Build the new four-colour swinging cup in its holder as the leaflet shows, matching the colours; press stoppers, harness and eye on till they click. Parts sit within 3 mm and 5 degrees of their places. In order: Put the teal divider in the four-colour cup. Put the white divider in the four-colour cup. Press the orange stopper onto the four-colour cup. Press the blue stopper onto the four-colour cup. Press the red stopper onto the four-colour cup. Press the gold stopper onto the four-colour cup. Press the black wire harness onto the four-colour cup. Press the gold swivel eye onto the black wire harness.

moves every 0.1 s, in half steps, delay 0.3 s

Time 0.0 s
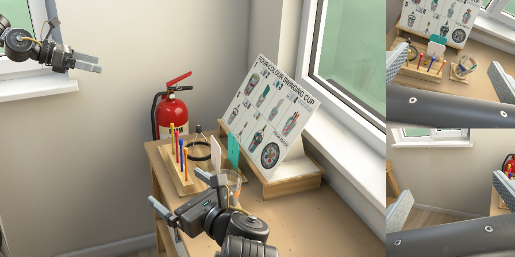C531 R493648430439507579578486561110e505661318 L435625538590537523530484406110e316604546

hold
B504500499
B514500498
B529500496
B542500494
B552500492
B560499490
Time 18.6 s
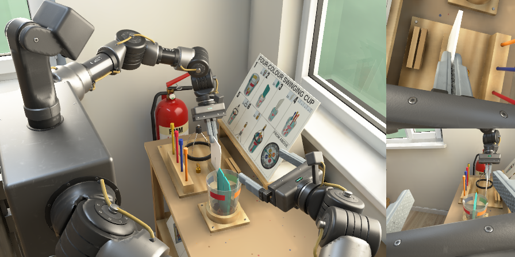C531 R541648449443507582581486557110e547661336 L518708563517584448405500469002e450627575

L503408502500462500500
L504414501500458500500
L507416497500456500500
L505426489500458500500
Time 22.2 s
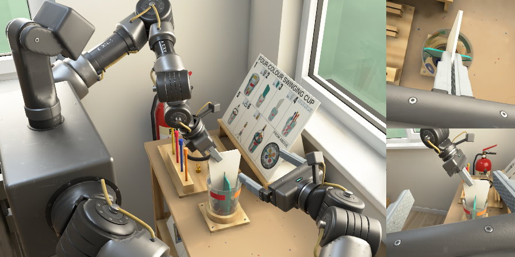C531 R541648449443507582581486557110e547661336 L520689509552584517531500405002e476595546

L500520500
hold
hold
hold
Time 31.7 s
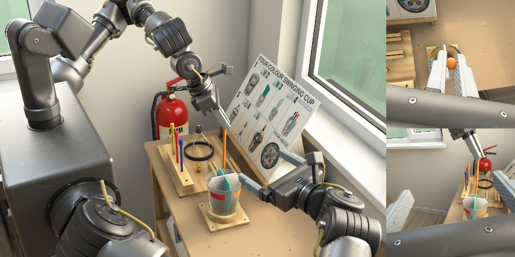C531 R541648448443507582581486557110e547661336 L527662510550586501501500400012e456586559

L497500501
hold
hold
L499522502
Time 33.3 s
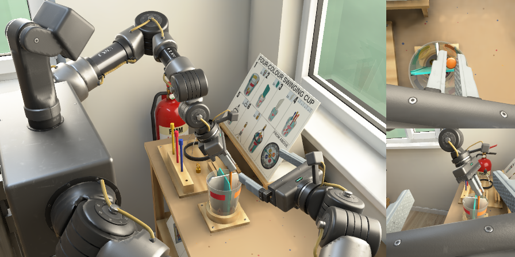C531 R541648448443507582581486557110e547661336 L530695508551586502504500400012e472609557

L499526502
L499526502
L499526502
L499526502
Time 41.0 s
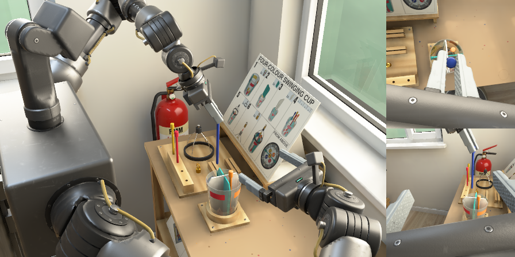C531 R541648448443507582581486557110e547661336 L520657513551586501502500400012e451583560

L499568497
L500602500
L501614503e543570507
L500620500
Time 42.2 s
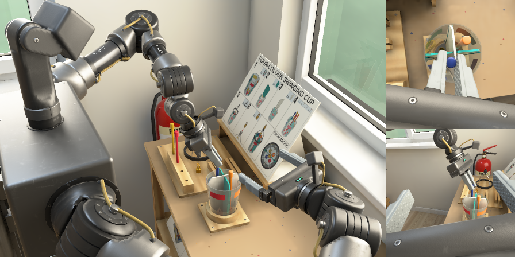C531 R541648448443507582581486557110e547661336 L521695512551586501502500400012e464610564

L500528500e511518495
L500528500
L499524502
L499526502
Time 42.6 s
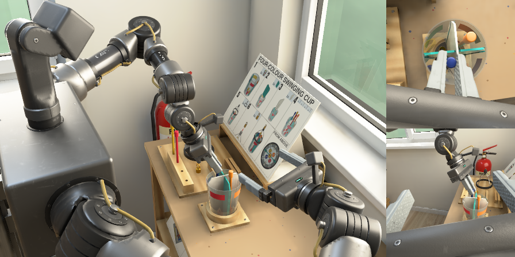C531 R541648448443507582581486557110e547661336 L520700512551586501502500400012e465614564

hold
L502514501
L502504501
L502500501501500503500
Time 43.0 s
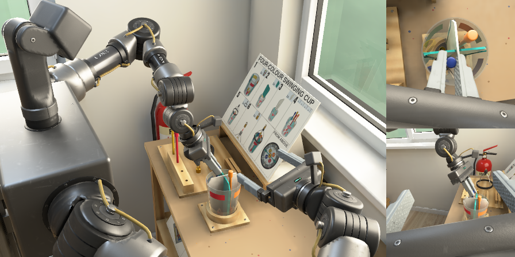C531 R540648448443507582581486557110e547661336 L520701512553585501502500400012e465616565

hold
hold
hold
hold
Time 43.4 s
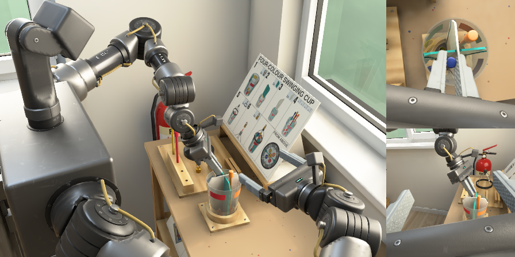C531 R541648448443507582581486557110e547661336 L521701512552585501502500400012e465615564

hold
L500502500501500503510
L500502500501500503508
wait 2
L500494500
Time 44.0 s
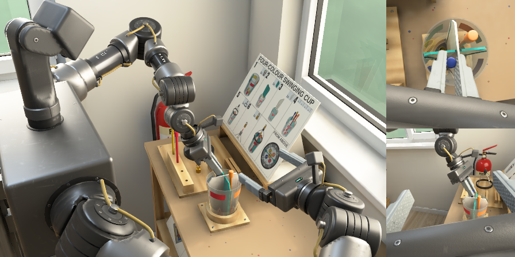C531 R541648448443507582581486557110e547661336 L521701512552586501502500400012e465615564

L500470500
L498442503
L486426517501498498500
L471428536501494498500
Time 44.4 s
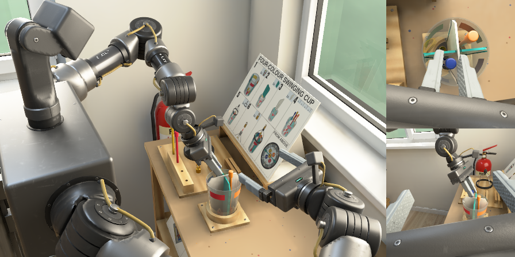C531 R541648448443507582581486557110e547661336 L521701512551586501502500400020e465615564

L453454563500490500500e422466542
L441480585498488499500e401494554
L430500598500488500500e387514562
L428504601500488500500e376522559
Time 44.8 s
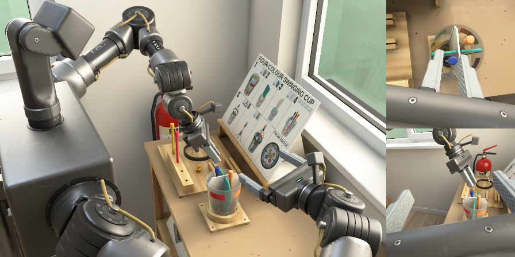C531 R541648448443507582581486557110e547661336 L518690515552586502503501400020e460606566

L429504599500488500500e369528552
L430502598500488500500e363530543
L428502597500488500500
L430500598500488500500
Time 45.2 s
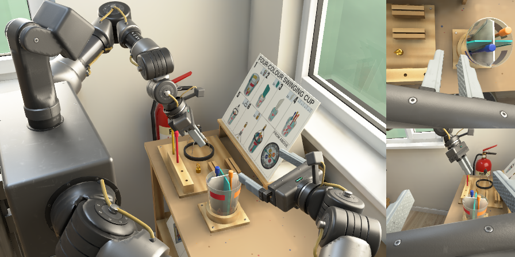C531 R541648449443507582581486557110e547661336 L506687532552585506511500401020e439606576

L432504594500488500500
L439510592500488500500
L463530567
L489550541502494501500
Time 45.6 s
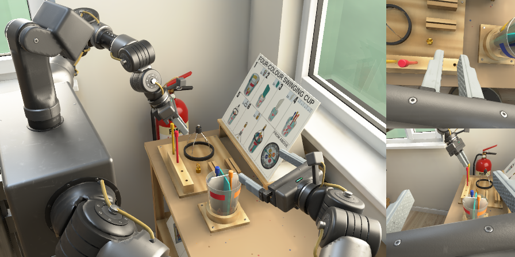C531 R541648448443507582581486557110e547661336 L493688551551585509518500402020e413613583

L508558517
L514552507
L513540502501500498500e513510502
L508532503
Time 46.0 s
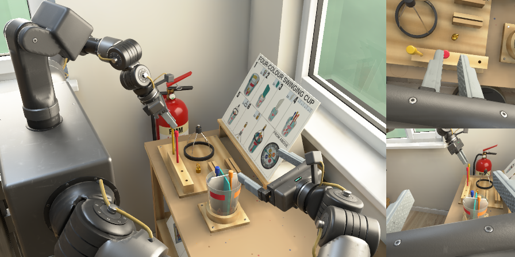C531 R540648449443507582581486557110e547661336 L485692564551585512524499403020e397621584

L503520502
hold
hold
L501500498
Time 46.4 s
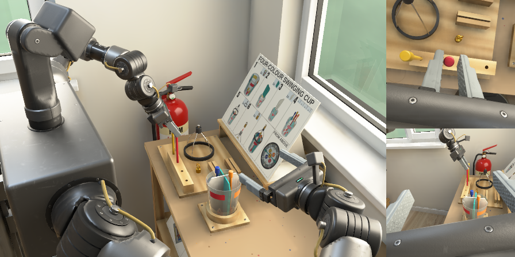C531 R541648448443507582581486557110e547661336 L487701565550585513525500403020e400624584

hold
L500500500500500500480
L500500500
hold
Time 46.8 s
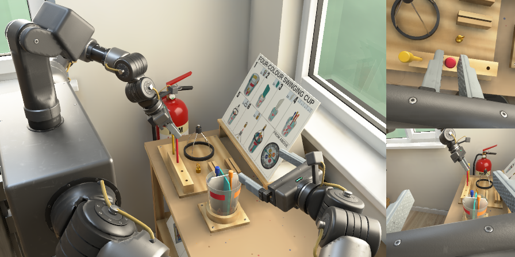C531 R541648448443507582581486557110e547661336 L487702566551585513525500403020e400624584

hold
hold
hold
L500482500
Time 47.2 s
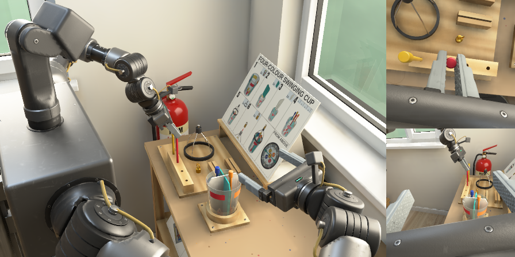C531 R541648448443507582581486557110e547661336 L487702566551585513525500403012e400624584

L500454500
L500422500500502500500
L499398497
L499386497500504500500
L500384500500506500500e491452492
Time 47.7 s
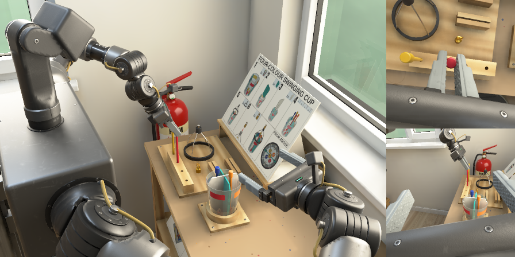C531 R541648449443507582581486557110e547661336 L487699566551585513525500403012e400623584

L502384497499506502500e497446491
L508384488499506502500e507440490
L517394471500508500500
L530408448502508501500
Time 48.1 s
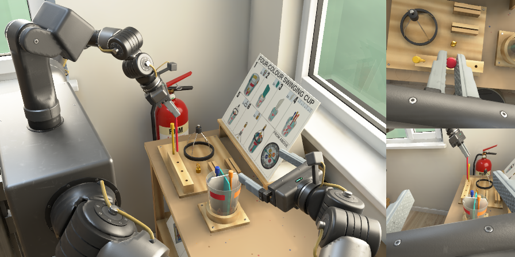C531 R541648448443507582581486557110e547661336 L487679565552585512522500402012e397616583

L543434425502508501500
L554462408500508500500
L559486400500508500500e596440475
L560500398500508500500e602446470
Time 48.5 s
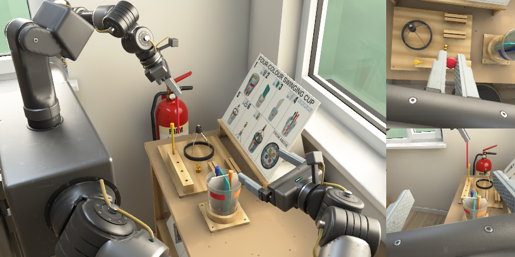C531 R540648449443507582581486557110e547661336 L490659561552585509517500402012e401604581

L560506398500508500500e607450463
L559506397498508499500e608458457
L559506397498506499500e608462450
L559506397498506499500e607468444
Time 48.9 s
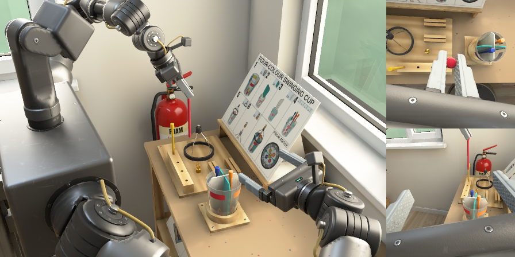C531 R541648448443507582581486557110e547661336 L501654543552585507513501401012e419592576

L557508401500506500500e604474437
L556506405500506500500e598478436
L548506417500506500500e580482441
L536504435
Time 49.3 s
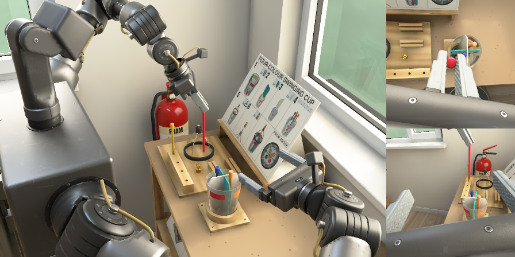C531 R541648448443507582581486557110e547661336 L512656523552585505508500400012e440585567

L521502461498504499500
L508500484
hold
L499500502
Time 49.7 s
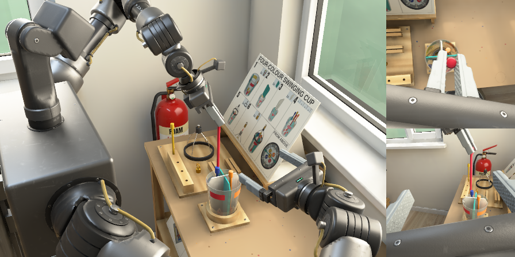C531 R541648448443507582581486557110e547661336 L522657507552585503505501400012e456581555

hold
L501504498
L500532500
L499566502
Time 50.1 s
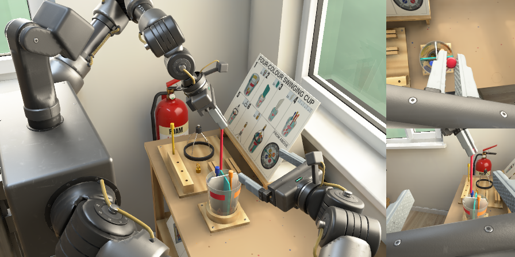C531 R541648449443507582581486557110e547661336 L523657505552585502504500400012e458581554

L499600502
L501614503
L502620501e545578504
L500614500e539578502
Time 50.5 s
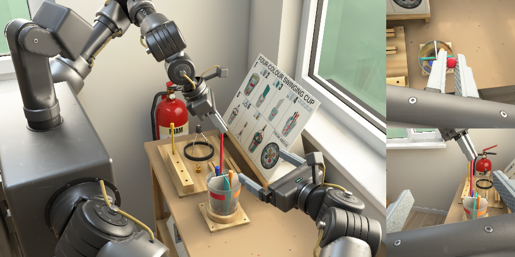C531 R541648448443507582581486557110e547661336 L523662505552585502504500400012e460585555

L498596499e532572502
L497574501
L497550501
L497536501
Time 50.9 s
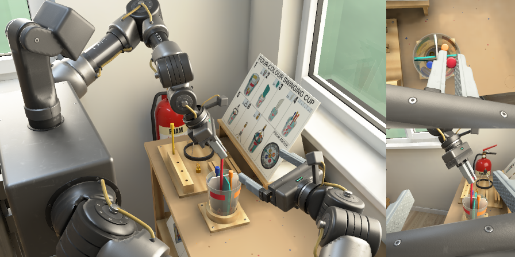C531 R541648449443507582581486557110e547661336 L523684505552585502504500400012e469599556

L498528499
L500528500
L500528500
L500528500
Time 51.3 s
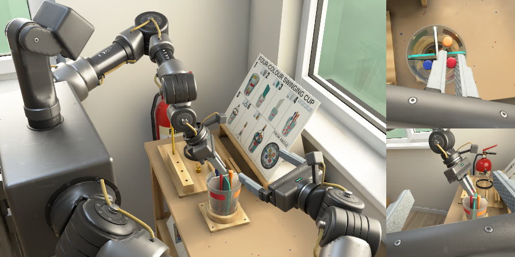C531 R541648449443507582581486557110e547661336 L523696505552585502504500400012e472610557

L500526500
L499524502
L499526502
hold
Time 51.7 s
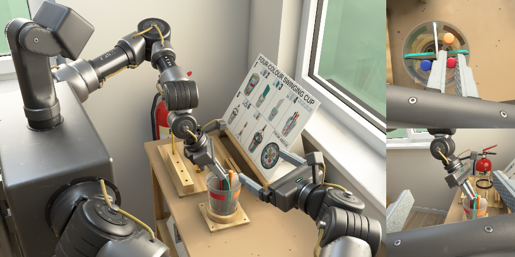C531 R541648448443507582581486557110e547661336 L523701505552585502504500400012e473615558

L503514502
L502504501
L502500501
hold
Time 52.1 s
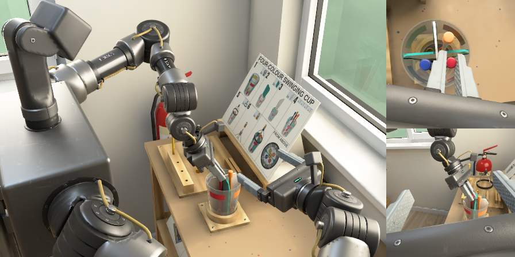C531 R540648448443507582581486557110e547661336 L523701505554584502504500400012e473616558

hold
hold
hold
hold
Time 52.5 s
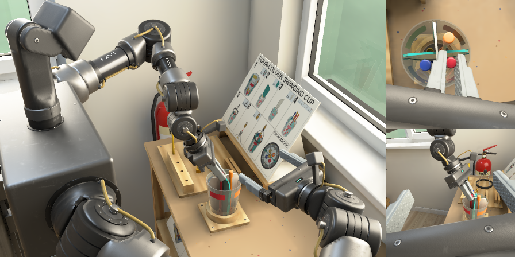C531 R541648448443507582581486557110e547661336 L523701505553585502504500400012e473615558

hold
L499502502
hold
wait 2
L499502502502498501510
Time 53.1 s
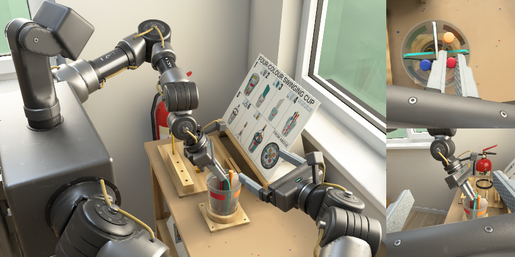C531 R541648448443507582581486557110e547661336 L523701505553585502504500400012e473615558

L499502502502500501508
hold
hold
L500494500
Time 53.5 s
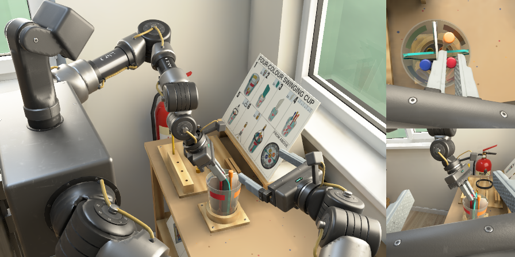C531 R541648448443507582581486557110e547661336 L523701505553585502504500400012e473615558

L500470500
L499442502
L489426517500498500500
L477430535500496500500e450438524
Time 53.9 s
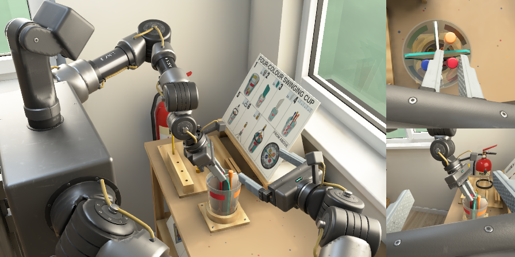C531 R541648449443507582581486557110e547661336 L523701505553585502504500400020e473615558

L458454566500494500500e426462547
L447480587500492500500e408494566
L440498602499492502500e390514575
L438502603500492500500
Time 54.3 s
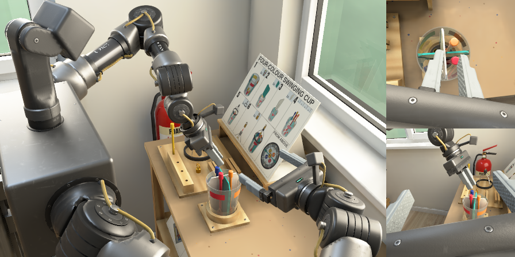C531 R541648448443507582581486557110e547661336 L520688509553585503505500400020e467605559

L438502603500492500500
L439502599500492500500
L439502599500490500500
L438502600500490500500
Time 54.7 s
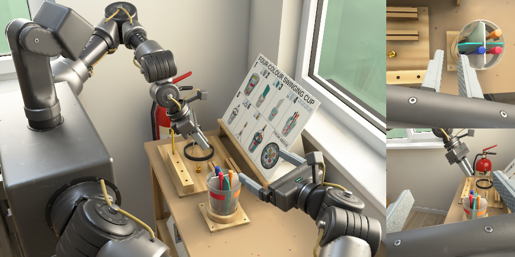C531 R541648449443507582581486557110e547661336 L509687528552585506510500401020e448606573

L437502602501492498500e361534525
L440500602501492498500
L438500600500492500500
L439500599500490500500
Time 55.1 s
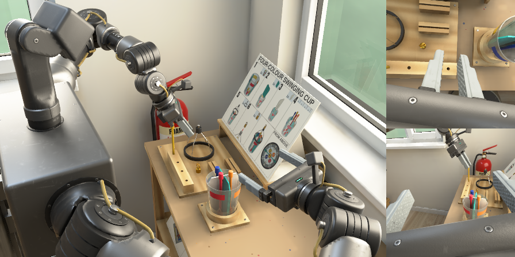C531 R541648448443507582581486557110e547661336 L497688547552585508516500401020e422613582

L442504598500490500500
L448510593500492500500
L470532567
L493550539502498501500
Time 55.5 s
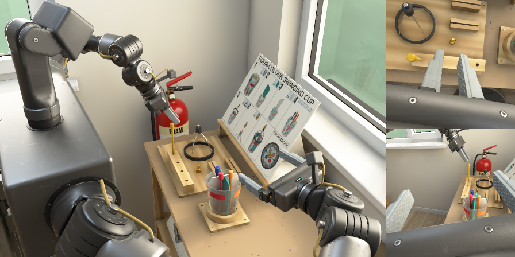C531 R541648448443507582581486557110e547661336 L486688566552585511522500402020e397620584

L511558517503498499500
L514550507
L512540503
L508532503
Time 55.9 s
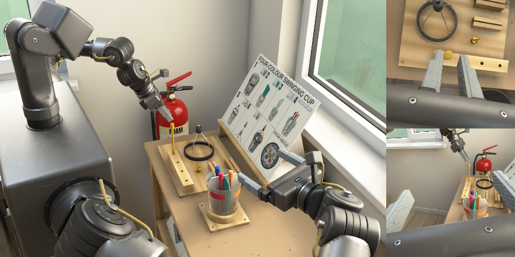C531 R540648449443507582581486557110e547661336 L480694578552585513524500403020e385626582

L503520499
hold
hold
hold
